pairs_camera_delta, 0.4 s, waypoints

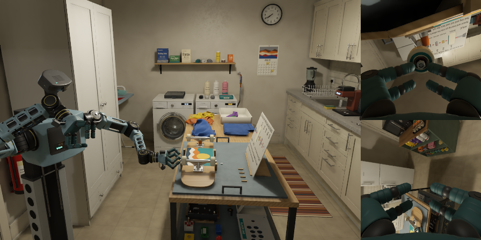R -340 90 994, 71 68 -19, -66 73 14, 30, tips 19 -23 109, 19 23 109, -19 23 109, -19 -23 109. L 7 218 1526, 100 1 -9, 8 -54 84, 19, tips 19 17 109, 19 -17 109, -19 -17 109, -19 17 109. Base. Camera 738, -1 -96 -26

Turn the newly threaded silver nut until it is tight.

R: position x=+0 y=+0 z=+0 rotation rx=-0.2 ry=+0.0 rz=+0.0 grip=+1 thumb thumb_x=+0 thumb_y=+0 thumb_z=+0 index index_x=+0 index_y=+0 index_z=+0 middle middle_x=+0 middle_y=+0 middle_z=+1 ring ring_x=+0 ring_y=+0 ring_z=+0 | L: position x=+2 y=-1 z=+19 rotation rx=-61.8 ry=-0.7 rz=+5.1 thumb thumb_x=+0 thumb_y=+0 thumb_z=+0 index index_x=+0 index_y=+0 index_z=+0 middle middle_x=+0 middle_y=+0 middle_z=+0 ring ring_x=+0 ring_y=+0 ring_z=+0 | base forward=+0 left=+0 turn_left=+0.0
